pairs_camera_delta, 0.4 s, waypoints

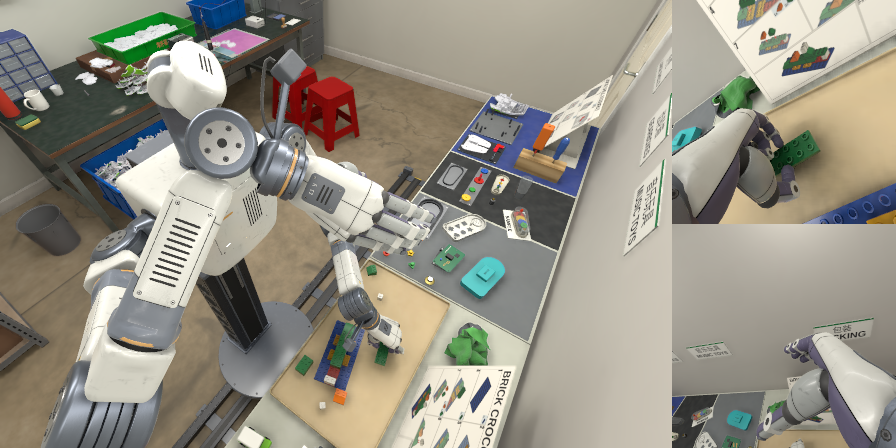R 74 -35 457, 61 2 79, 66 55 -52, 96, tips 15 -12 123, 21 106 124, 4 106 125, -13 107 122, -28 104 102. L 145 376 1023, 1 64 77, -94 -26 22, 15, tips 17 -25 107, 17 -67 108, 6 -44 70, -10 -40 62, -21 -39 56. Base. Camera 1052, 0 -64 -77

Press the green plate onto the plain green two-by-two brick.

R: position x=+0 y=+0 z=+0 | L: position x=-76 y=-3 z=-48 grip=-15 thumb thumb_x=+0 thumb_y=-6 thumb_z=-2 index index_x=+1 index_y=+7 index_z=-3 middle middle_x=+0 middle_y=+0 middle_z=-4 ring ring_x=+0 ring_y=+0 ring_z=-4 little little_x=+0 little_y=+0 little_z=-3 | base forward=+0 left=+0 turn_left=+0.0
